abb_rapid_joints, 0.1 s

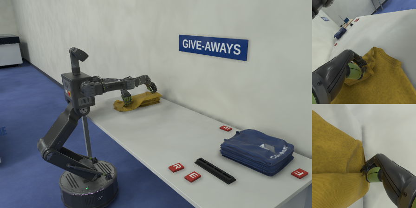R joints 89 7 -98 43 87 -38 -25, 729 -25 88, 40 -20 -90, 53 85 5, 0, tips 14 54 118, 20 56 125, 2 56 126, -12 50 121, -28 51 109. L joints 68 31 -76 94 104 -57 -47, 431 -9 36, -3 -17 -98, 14 97 -18, 0, tips 16 -48 121, 22 -60 127, 5 -55 125, -13 -50 122, -28 -51 109. Torso joints 345. Base. Camera -569 -2020 828, 52 78 -34, 83 -56 -3
T_ROB_R: MoveAbsJ [89.1,7.0,-97.8,43.4,86.5,-37.7,-25.4], vmax, fine, tool0;
T_ROB_R: g_MoveTo 0.0;
T_ROB_R: Set_thumb [13.9,54.5,118.3];
T_ROB_R: Set_index [19.8,56.2,125.3];
T_ROB_R: Set_middle [2.1,55.8,126.1];
T_ROB_R: Set_ring [-12.1,50.1,121.2];
T_ROB_R: Set_little [-27.6,51.5,109.5];
T_ROB_L: MoveAbsJ [68.0,31.4,-76.5,94.3,104.2,-57.5,-47.2], vmax, fine, tool0;
T_ROB_L: g_MoveTo 0.0;
T_ROB_L: Set_thumb [15.9,-48.3,120.6];
T_ROB_L: Set_index [21.7,-60.3,127.0];
T_ROB_L: Set_middle [5.0,-55.5,125.4];
T_ROB_L: Set_ring [-12.9,-49.6,122.1];
T_ROB_L: Set_little [-27.7,-51.1,109.1];
Set_torso [345.5];
Set_base [0.0,0.0,0.0];

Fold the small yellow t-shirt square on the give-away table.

T_ROB_R: MoveAbsJ [89.0,6.5,-97.6,42.6,86.7,-37.7,-25.8], vmax, fine, tool0;
T_ROB_R: g_MoveTo 1.1;
T_ROB_R: Set_thumb [14.9,35.5,124.3];
T_ROB_R: Set_index [20.8,58.2,125.3];
T_ROB_R: Set_middle [4.1,58.8,125.1];
T_ROB_R: Set_ring [-12.1,59.1,121.2];
T_ROB_R: Set_little [-27.6,58.5,109.5];
T_ROB_L: MoveAbsJ [68.7,31.6,-77.1,94.7,103.2,-58.0,-46.2], vmax, fine, tool0;
T_ROB_L: g_MoveTo 1.4;
T_ROB_L: Set_thumb [14.9,-35.3,123.6];
T_ROB_L: Set_index [20.7,-58.3,125.0];
T_ROB_L: Set_middle [4.0,-59.5,124.4];
T_ROB_L: Set_ring [-12.9,-59.6,122.1];
T_ROB_L: Set_little [-27.7,-61.1,109.1];
Set_base [-0.2,0.1,0.0];
